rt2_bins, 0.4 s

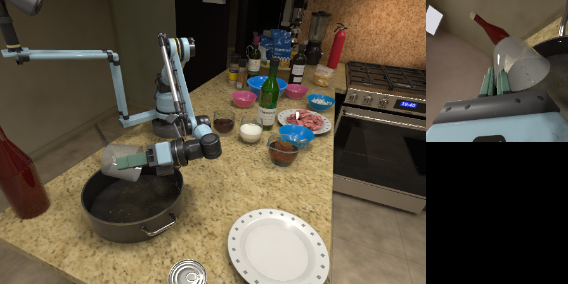R 347 -326 179, -54 -82 -20, -55 52 -65, 9. Camera 854 -470 563, -65 54 -54, 62 78 3

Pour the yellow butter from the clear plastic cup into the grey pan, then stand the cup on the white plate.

0 133 129 133 193 70 116 254
